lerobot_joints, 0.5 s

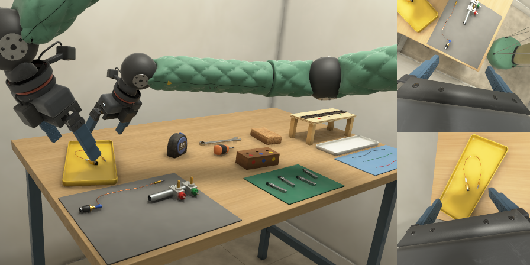R joints 71 5 -79 70 -134 69 56, 961 210 912, 49 17 -85, 20 -98 -8, 110. L joints 121 -10 135 109 77 76 -165, 695 429 1005, 6 -49 -87, -99 -12 0, 110. Torso joints 718. Camera 76 732 1254, 68 -67 -31, -69 -72 7
{"right_j1.pos": 70.7, "right_j2.pos": 5.1, "right_j3.pos": -78.6, "right_j4.pos": 69.8, "right_j5.pos": -134.3, "right_j6.pos": 69.0, "right_j7.pos": 56.2, "right_grip.pos": 100, "left_j1.pos": 120.9, "left_j2.pos": -10.3, "left_j3.pos": 135.2, "left_j4.pos": 108.5, "left_j5.pos": 76.5, "left_j6.pos": 75.6, "left_j7.pos": -164.6, "left_grip.pos": 100, "t1.pos": 718.3}

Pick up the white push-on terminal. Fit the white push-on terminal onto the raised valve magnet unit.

{"done": true}
